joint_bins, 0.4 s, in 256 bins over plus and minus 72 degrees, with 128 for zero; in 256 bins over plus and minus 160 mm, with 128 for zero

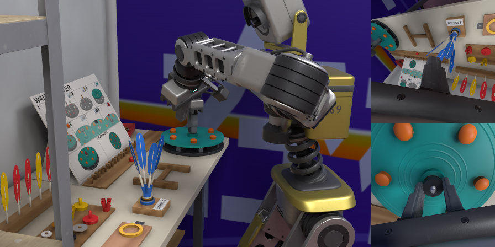R joints 107 121 -113 116 -101 87 165, 206 -519 70, 0 0 -100, -21 98 0, 30. L joints 128 63 -105 132 -54 59 -164, 310 99 291, 6 -57 -82, 77 55 -33, 0. Torso joints 395. Base. Camera 416 1164 582, -10 -95 -28, -99 11 1

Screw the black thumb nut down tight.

128 128 128 128 128 128 126 104 128 128 128 128 128 128 128 0 128 128 128 128
